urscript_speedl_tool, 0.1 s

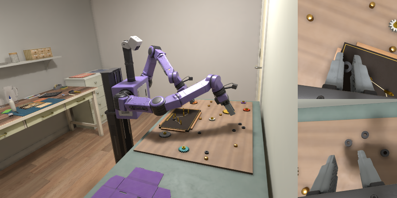R 433 464 1043, 47 87 -14, -30 1 -95, 38. L 255 461 1290, 54 82 -17, -31 0 -95, 17. Base. Camera 1356, -3 31 95, 99 11 0

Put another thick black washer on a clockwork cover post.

speedl(in_tool([0.001, -0.004, 0.123, 0.04, 0.07, 0.03]), a=5) # right
rq_move(152) # right
speedl(in_tool([-0.107, 0.048, 0.003, 0.00, 0.00, 0.00]), a=5) # left
rq_move(255) # left
set_base([0.000, 0.000, 0.00])
